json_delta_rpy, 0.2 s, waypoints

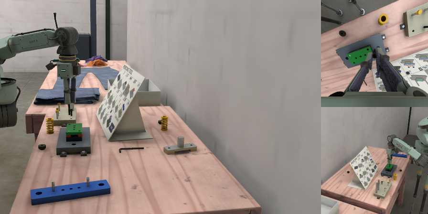R 503 66 160, 1 0 -100, 69 73 1, 9. Base. Camera -3 -1259 497, 56 79 -25, 82 -58 4

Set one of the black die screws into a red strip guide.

{"arm": {"position": {"x": -12.4, "y": -28.0, "z": -14.0}, "rotation": {"roll": -0.6, "pitch": 0.4, "yaw": 9.5}, "grip": 0.06}, "base": {"forward": -0.1, "left": -0.7, "turn_left": 0.0}}
